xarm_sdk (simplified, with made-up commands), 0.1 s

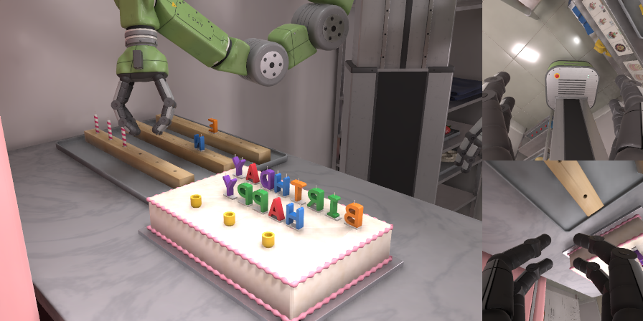R 424 -597 136, 34 5 -94, -7 100 3, 27, tips 18 -22 146, 18 21 146, -18 22 147, -18 -22 147. L 378 87 50, 0 0 -100, 0 -100 0, 126, tips 18 74 147, 18 -74 147, -18 -74 147, -18 74 147. Base. Camera 1308 -376 414, -93 -5 -36, -4 100 -1
right.set_servo_cartesian([423.6, -596.8, 136.4, 178.1, 20.3, -176.6])
right.set_gripper_position(182)
right.move_thumb(18.4, -21.6, 146.2)
right.move_index(18.4, 21.4, 146.2)
right.move_middle(-18.4, 21.7, 146.7)
right.move_ring(-18.4, -21.7, 146.7)
left.set_servo_cartesian([377.6, 86.8, 49.7, -179.9, 0.1, 0.0])
left.set_gripper_position(850)
left.move_thumb(18.4, 74.0, 146.6)
left.move_index(18.4, -74.1, 146.5)
left.move_middle(-18.4, -74.1, 146.5)
left.move_ring(-18.4, 74.1, 146.5)
base.move(0.0, 0.0, 0.0)

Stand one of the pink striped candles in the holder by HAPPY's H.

right.set_servo_cartesian([381.0, -617.4, 133.1, 178.4, 19.9, -166.5])
right.move_index(18.4, 21.9, 146.2)
right.move_ring(-18.4, -21.8, 146.6)
left.set_servo_cartesian([377.7, 87.0, 49.7, -180.0, 0.0, 0.0])
